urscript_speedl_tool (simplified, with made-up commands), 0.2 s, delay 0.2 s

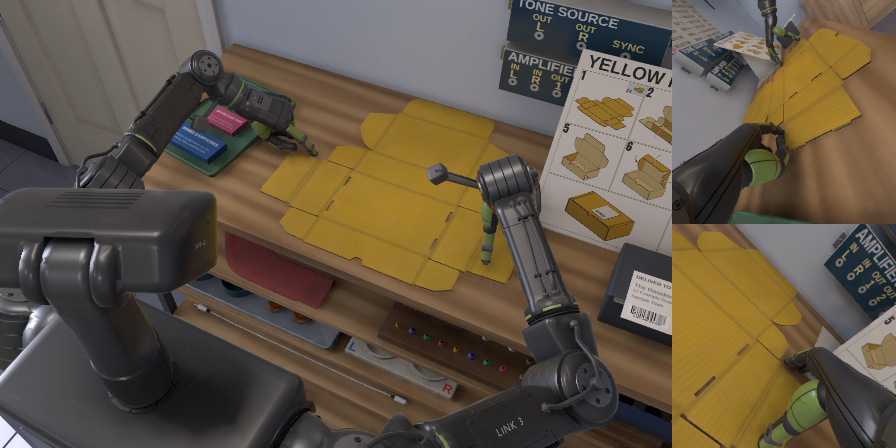R 219 903 728, -2 99 -14, 38 13 91, 96, tips 15 -12 123, 21 106 124, 4 106 125, -13 107 122, -28 104 102. L -153 926 989, 19 98 11, -96 16 24, 0, tips 33 -78 95, 28 -112 120, 5 -40 64, -10 -38 59, -22 -37 54. Base. Camera 1704, -4 76 65, 100 6 0

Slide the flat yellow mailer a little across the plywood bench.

right: speedl(in_tool([0.009, -0.076, 0.002, 0.00, 0.00, 0.00]), a=5)
right: rq_move(0)
right: set_thumb([0.000, 0.000, 0.000])
right: set_index([0.000, 0.000, 0.000])
right: set_middle([0.000, 0.000, 0.000])
right: set_ring([0.000, 0.000, 0.000])
right: set_little([0.000, 0.000, 0.000])
left: speedl(in_tool([0.069, 0.022, -0.025, 0.00, 0.00, 0.00]), a=5)
left: rq_move(255)
left: set_thumb([0.000, 0.000, 0.000])
left: set_index([0.003, 0.005, 0.001])
left: set_middle([0.000, 0.000, 0.000])
left: set_ring([0.000, 0.000, 0.000])
left: set_little([0.000, 0.000, 0.000])
set_base([0.000, 0.000, 0.00])
